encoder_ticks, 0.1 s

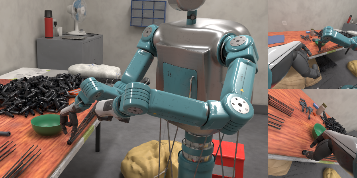R joints 44 -2 -29 84 -26 -115 85, 559 -176 51, 0 0 -100, 34 -94 0, 12, tips 15 28 124, 16 66 125, 6 44 74. L joints 66 33 -44 79 105 -76 -6, 532 102 193, -52 -48 -71, -65 76 -3, 24, tips 16 -20 107, 16 -75 108, 6 -43 74. Torso joints 209. Camera 1037 902 553, -57 -78 -26, -81 58 4
2552,2030,1716,3009,1756,740,3017,12,15,28,124,16,66,125,6,44,74,2796,2429,1548,2945,3243,1178,1982,24,16,-20,107,16,-75,108,6,-43,74,209

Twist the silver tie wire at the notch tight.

2551,2031,1715,3010,1756,739,3017,5,15,33,124,16,62,125,6,44,74,2796,2428,1548,2944,3243,1178,1982,25,16,-19,107,16,-74,107,6,-43,74,209
